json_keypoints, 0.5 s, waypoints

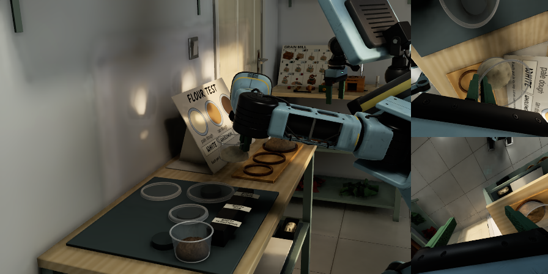R 481 -366 984, 0 0 -100, 0 100 0, 110. L 550 184 917, 20 -5 -98, 94 -26 20, 7. Base. Camera -233 1353 1370, 60 -75 -28, -78 -62 -3
{"right": {"points": [481.3, -366.1, 1104.4, 481.4, -431.2, 984.4, 481.4, -301.2, 984.4]}, "left": {"points": [526.3, 190.6, 1034.1, 562.7, 181.0, 919.4, 537.3, 187.9, 913.9]}, "base": [0.0, 0.0, 0.000]}

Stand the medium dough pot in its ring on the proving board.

{"right": {"points": [481.1, -366.4, 1104.1, 481.2, -431.4, 984.1, 481.2, -301.4, 984.1]}, "left": {"points": [503.7, 53.6, 1028.5, 535.6, 36.6, 913.6, 517.9, 45.7, 909.1]}}
